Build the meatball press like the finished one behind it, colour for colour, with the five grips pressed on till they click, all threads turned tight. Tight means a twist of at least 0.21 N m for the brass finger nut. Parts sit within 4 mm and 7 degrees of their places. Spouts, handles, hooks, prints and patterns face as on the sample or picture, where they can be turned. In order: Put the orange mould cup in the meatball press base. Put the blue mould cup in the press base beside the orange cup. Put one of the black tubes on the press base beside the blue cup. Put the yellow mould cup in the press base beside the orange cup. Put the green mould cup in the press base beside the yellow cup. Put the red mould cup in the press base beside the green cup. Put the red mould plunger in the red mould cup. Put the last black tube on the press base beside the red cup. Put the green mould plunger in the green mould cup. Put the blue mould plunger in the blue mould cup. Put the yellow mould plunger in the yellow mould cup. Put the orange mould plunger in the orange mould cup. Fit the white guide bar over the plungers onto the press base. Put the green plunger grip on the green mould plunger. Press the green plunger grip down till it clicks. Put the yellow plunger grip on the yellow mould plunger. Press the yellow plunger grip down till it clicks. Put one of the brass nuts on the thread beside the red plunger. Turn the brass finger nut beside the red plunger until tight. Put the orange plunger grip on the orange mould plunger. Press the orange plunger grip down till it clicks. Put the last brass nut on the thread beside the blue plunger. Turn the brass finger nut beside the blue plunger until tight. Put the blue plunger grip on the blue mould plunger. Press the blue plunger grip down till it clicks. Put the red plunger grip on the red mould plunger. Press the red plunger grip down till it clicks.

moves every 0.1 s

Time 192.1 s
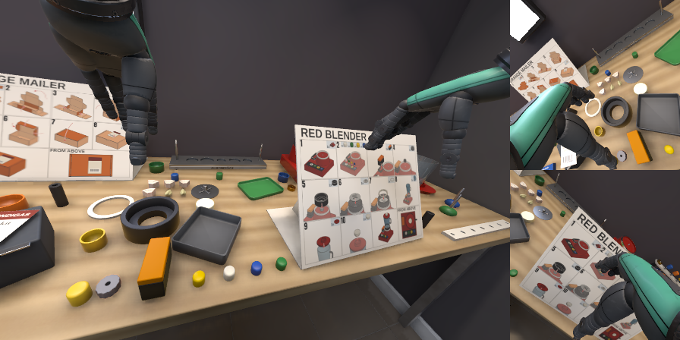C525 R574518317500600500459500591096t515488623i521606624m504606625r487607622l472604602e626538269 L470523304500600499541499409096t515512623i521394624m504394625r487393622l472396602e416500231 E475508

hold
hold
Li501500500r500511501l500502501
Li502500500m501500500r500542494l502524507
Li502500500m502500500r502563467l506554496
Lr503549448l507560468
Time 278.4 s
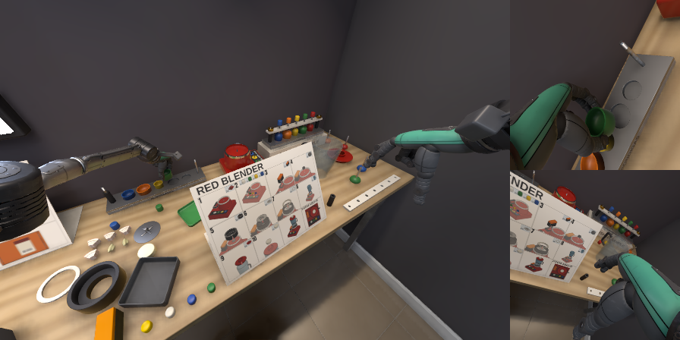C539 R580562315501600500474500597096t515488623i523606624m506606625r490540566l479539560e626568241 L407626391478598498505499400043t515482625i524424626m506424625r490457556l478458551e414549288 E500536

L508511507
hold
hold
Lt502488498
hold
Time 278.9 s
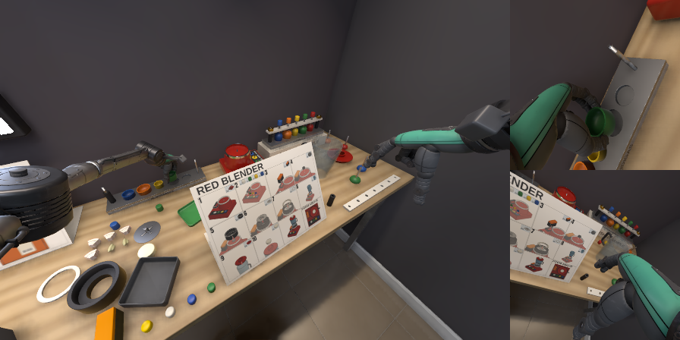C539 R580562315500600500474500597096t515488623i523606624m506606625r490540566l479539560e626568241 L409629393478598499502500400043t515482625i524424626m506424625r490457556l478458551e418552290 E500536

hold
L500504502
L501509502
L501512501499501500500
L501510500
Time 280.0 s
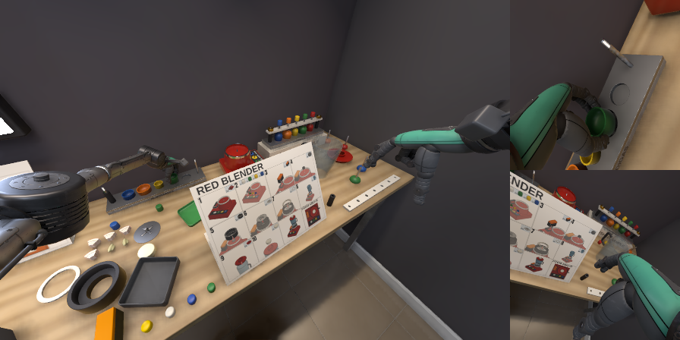C539 R580562315500600500474500597096t515488623i523606624m506606625r490540566l479539560e626568241 L409633394478598499502499400043t515482625i524423626m506424625r490457556l478458551e422556291 E500536

L500501500
L499502500
L500505500
L500506500
L501506500
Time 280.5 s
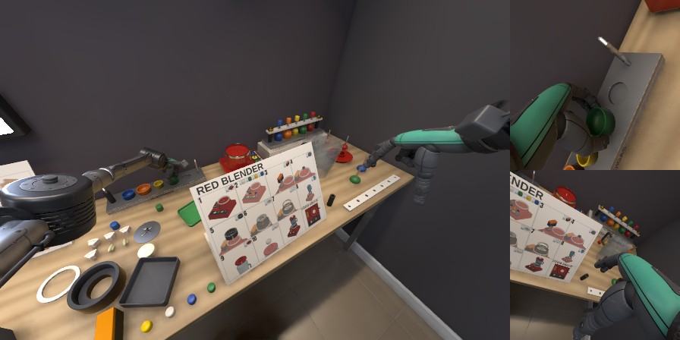C539 R580562315500600500474500597096t515488623i523606624m506606625r490540566l479539560e626568241 L409635394478598499502499400043t515482625i524423626m506424625r490457556l478458551e424557291 E500536

L500505500
hold
hold
hold
Lt500491498i499505499m500503499
Lt500497500i500502500m500501500
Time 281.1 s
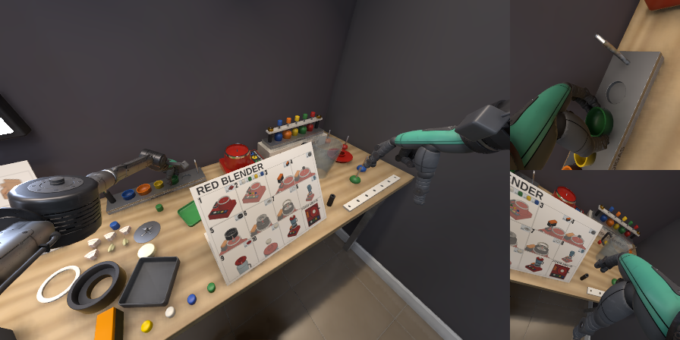C539 R580562315500600500474500597096t515488623i523606624m506606625r490540566l479539560e626568241 L409636394478598499502499400044t515482624i524423625m506424625r490457556l478458551e425559292 E500536

Lt500501500i500499500m500499500
Lt500501500m500499500
Lt500501500i500498500m500498500
Lt501502500i500497500m500497500
Lt501506500i500493500m500494500r500501501l500501501
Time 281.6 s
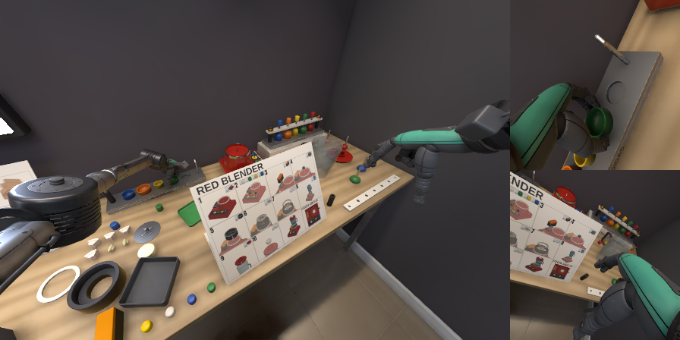C539 R580562315500600500474500597096t515488623i523606624m506606625r490540566l479539560e626568241 L409636394478598499502499400048t515484624i524422625m506421625r490457556l478458551e425559292 E500536

Lt500508500i500491500r500501502l500500503
Lt500505500i500491500m500497500r500502506l501502505
Lt500501500i500492500r500501504l500501503
L500500500r500501507l501502504
L500493500t500499500i501493500r500501505
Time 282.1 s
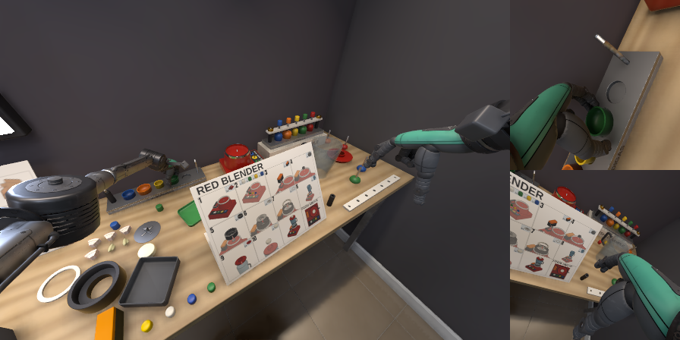C539 R580562315500600500474500597096t515488623i523606624m506606625r490540566l479539560e626568241 L409636394478598499502500400060t515490624i523414625m506416625r490459564l479461557e425558292 E500536

L500486500r500501503l501501503
L499482500i500502500r500500501l500500502e486483499
L501482499500501500500i500505500r500500501e488484498
L503480496500503499500
L506477492500506497500
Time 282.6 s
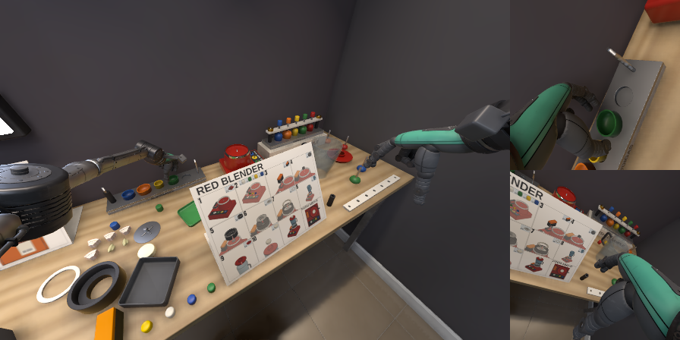C539 R580562315500600500474500597096t515488623i523606624m506606625r490540566l479539560e626568241 L409627393478598500499500400059t515490624i524416625m506416625r490460566l479461559e418552290 E500536

L509469486499510494500
L511461482499513492500
L513455480499515491500
L514454480499516491500
L515455481498516492500e479484482
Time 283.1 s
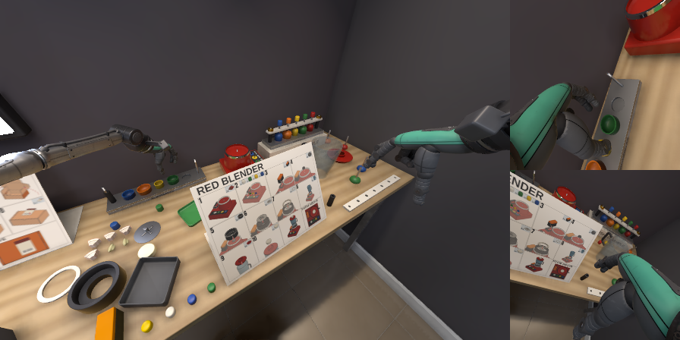C539 R580562315500600500474500597096t515488623i523606624m506606625r490540566l479539560e626568241 L416607385492600502477500403059t515490624i524416625m506416625r490460566l479461559e401542280 E500536

L514458483498514492500
L511467486498511493500
L507477490498508495500
L504488495
L502495499499502499500
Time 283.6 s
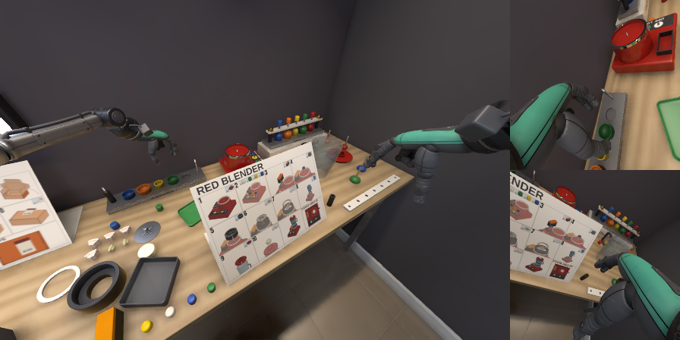C539 R580562315500600500474500597096t515488623i523606624m506606625r490540566l479539560e626568241 L420595379499600500463500407059t515490624i524416625m506416625r490460566l479461559e396538275 E500536

L500499500
hold
hold
B500500497
L500500500 B499502487
B498504472
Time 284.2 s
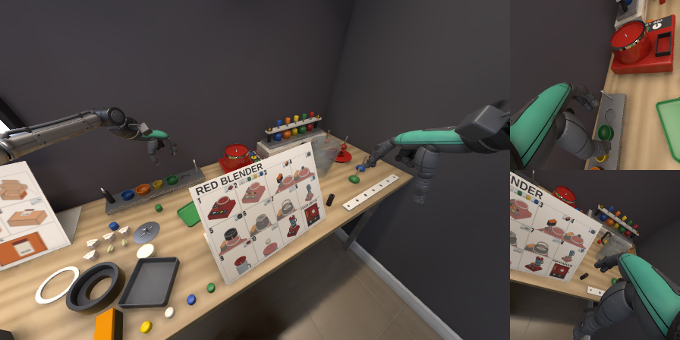C539 R580562315500600500474500597096t515488623i523606624m506606625r490540566l479539560e626568241 L420595379500600500463500407059t515490624i524416625m506416625r490460566l479461559e396538276 E500536

B498506456
B497507443
B497509433
B496510425
B496511421
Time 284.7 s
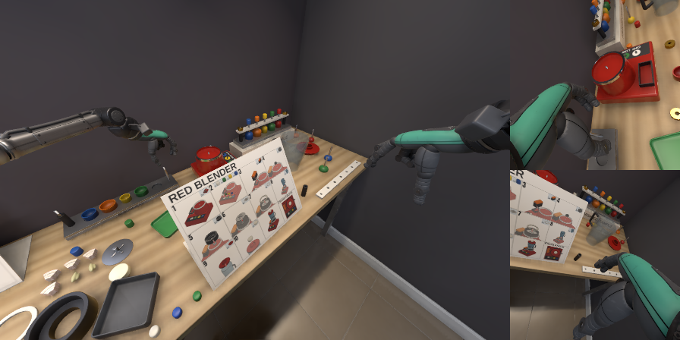C539 R580562315500600500474500597096t515488623i523606624m506606625r490540566l479539560e626568237 L420595380500600500463500407059t515490624i524416625m506416625r490460566l479461559e397538278 E500536

B496510420
B496510423
B496509429
B496508439
B498507451
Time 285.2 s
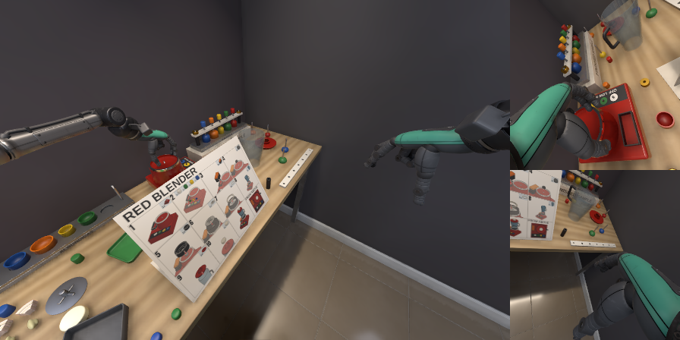C539 R580562315500600500474500597096t515488623i523606624m506606625r490540566l479539560e626568241 L420595380500600500463500407059t515490624i524416625m506416625r490460566l479461559e396538276 E500536

B499505464
B499503479
hold
hold
hold
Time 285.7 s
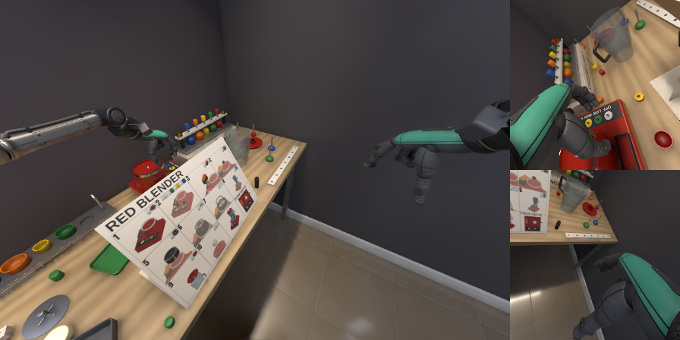C539 R580562315500600500474500597096t515488623i523606624m506606625r490540566l479539560e626568241 L420595380500600500463500407059t515490624i524416625m506416625r490460566l479461559e396538276 E500536

L504507496500503500500t500498500i500501500m500501500 B500500499
L507517492500507500500t500493500i500503500m500503500r500500498l500500499
L512528487500511500500t500499500i500501500m500501500r499500500l501500500
L515534485500513500500i500501500
L518539482500515500500r500500501l500500501
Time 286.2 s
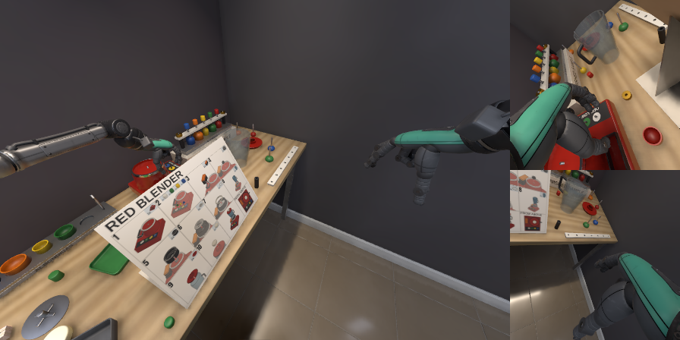C539 R580562315500600500474500597096t515488623i523606624m506606625r490540566l479539560e626568241 L425605375500600500451500413054t515487625i524418625m506418625r490460566l479461559e395542274 E500536

L519540481500516500500
L518538482500515500500
L516535484500514499500e502513500
L513527487500511499500
L509520491500508500500
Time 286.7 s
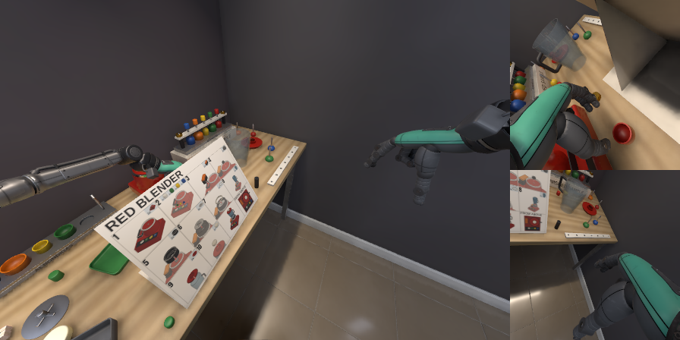C539 R580562315500600500474500597096t515488623i523606624m506606625r490540566l479539560e626568241 L433622367500600500431500427056t515488624i524418625m506418625r490460566l478461560e396550273 E500536

L505510495
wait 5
L499499500
hold
hold
hold
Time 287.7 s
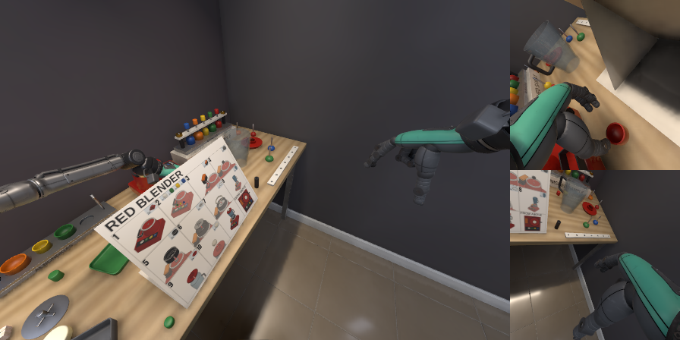C539 R580562315500600500474500597096t515488623i523606624m506606625r490540566l479539560e626568241 L434625365500600500429500430056t515488624i524418625m506418625r490460566l478461560e396551273 E500536

L498510496500501500500
L495521493
L494529492
L496527495
L498526497
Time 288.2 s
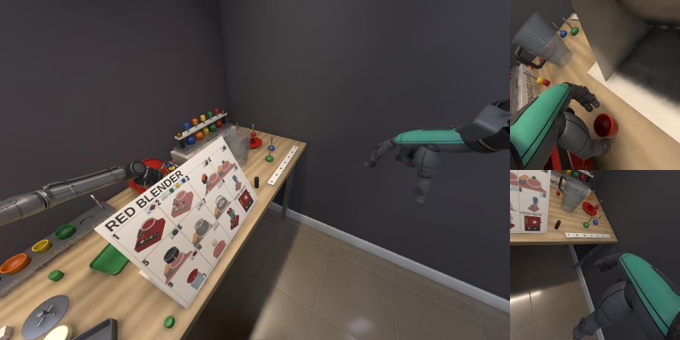C539 R580562315500600500474500597096t515488623i523606624m506606625r490540566l479539560e626568241 L432636363500600500428500430056t515488624i524418625m506418625r490460566l478461560e396555273 E500536

L500522499
L501513500
L501504500
hold
Lt500497500i500503500m500503500
